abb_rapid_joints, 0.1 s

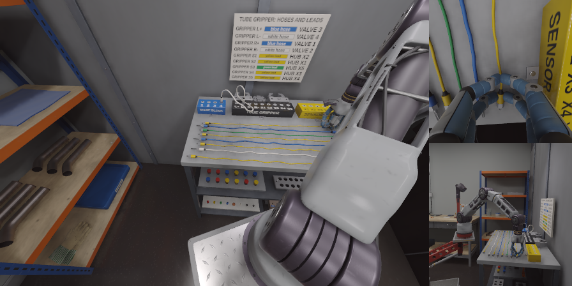R joints 57 50 75 2 55 -33, 652 -567 14, 1 3 -100, 91 -42 0, 0, tips 18 -4 147, 18 6 146, -18 11 145, -18 -11 145. Torso joints 410. Camera 287 166 500, 64 -20 -74, -30 -95 0
MoveAbsJ [57.3,50.3,75.1,1.7,55.4,-33.3], vmax, fine, tool0;
g_MoveTo 0.0;
Set_thumb [18.0,-4.4,146.6];
Set_index [18.4,5.7,145.6];
Set_middle [-18.4,11.0,145.2];
Set_ring [-18.4,-11.2,145.0];
Set_torso [410.4];

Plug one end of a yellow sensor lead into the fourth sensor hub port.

MoveAbsJ [57.3,49.4,75.1,1.7,56.4,-33.3], vmax, fine, tool0;
g_MoveTo 0.1;
Set_thumb [18.0,26.2,125.4];
Set_index [18.4,-34.3,115.2];
Set_middle [-18.4,-28.0,119.1];
Set_ring [-18.4,27.3,119.3];
